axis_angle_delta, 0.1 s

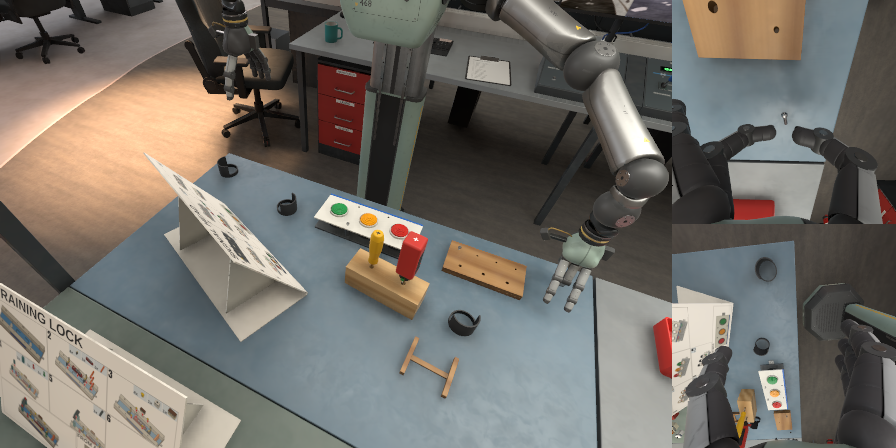R 444 -270 318, 0 0 -100, -100 1 0, 126, tips 0 -72 145, 23 71 147, 0 71 147, -23 71 147. L 475 656 41, 1 -1 -100, -100 5 -1, 16, tips 0 18 129, 23 -102 129, 0 -16 131, -23 -102 129. Base. Camera 1184 357 759, -62 -29 -73, -44 90 2

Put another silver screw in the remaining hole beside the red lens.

right position: 0.0 0.0 0.0; gripper: 12.6; thumb: 0.0 0.0 0.0; index: 0.0 0.0 0.0; middle: 0.0 0.0 0.0; ring: 0.0 0.0 0.0
left position: 0.0 0.0 -0.6; rotation: -0.02 0.02 1.00 3.0; gripper: 1.6; thumb: 0.0 0.0 0.0; index: 0.0 -0.1 0.0; middle: 0.0 0.0 -0.1; ring: 0.0 0.0 0.0
base: 0.0 0.0 0.0
